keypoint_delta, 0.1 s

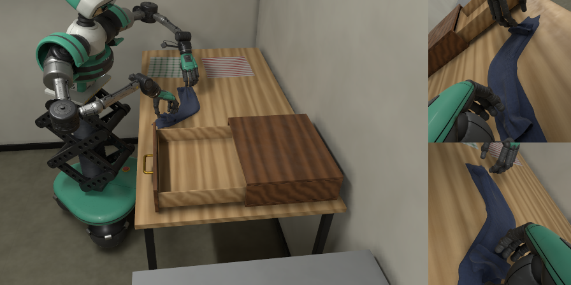R -196 914 1462, 1 100 0, 69 -1 72, 46, tips 15 16 124, 21 77 125, 4 77 125, -13 78 121, -28 79 110. L -117 913 1746, 0 100 1, -30 -1 95, 42, tips 15 -18 124, 21 -75 125, 4 -75 125, -13 -76 122, -28 -78 109. Base. Camera 967, 1 59 81, 100 -2 0

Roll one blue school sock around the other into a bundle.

R499500499497501497503501504t500500500i500500500m500500500r500500500l500500500 L500500502506501506496501494t500500500i500500500m500499500r500500500l500500500 B500500500
